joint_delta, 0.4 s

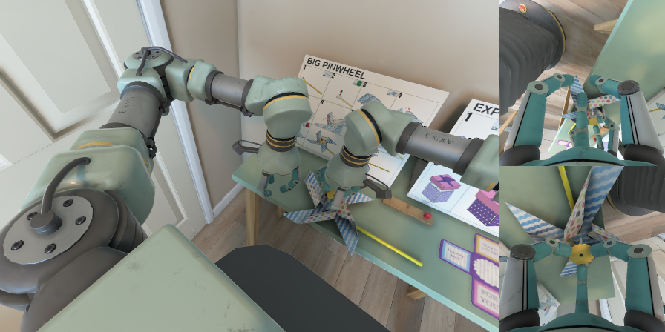R joints 91 -2 -102 78 -114 93 95, 485 93 78, 0 0 -100, -73 68 0, 31, tips 0 -25 132, 20 11 133, -20 11 132. L joints 87 51 -88 130 -127 111 100, 380 218 125, 0 0 -100, 54 84 0, 28, tips 0 22 146, 19 -11 147, -19 -11 147. Torso joints 346. Base. Camera 86 53 578, 51 43 -75, 64 -77 0

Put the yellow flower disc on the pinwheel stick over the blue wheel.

R489498495495494492503485t500502499i498499499m503498498 L500500500500500500500501t500500500i500500500m500500500 B500500500
